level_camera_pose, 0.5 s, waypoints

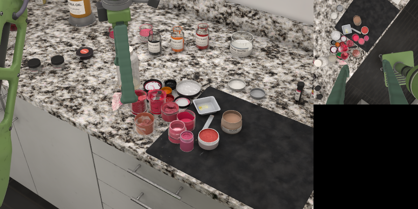R -110 721 918, 0 100 0, 17 0 -99, 140. Camera 988, -3 66 75, 100 4 0
R473680479500600500517500401140

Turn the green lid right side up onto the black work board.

R473681481504600503505503400100
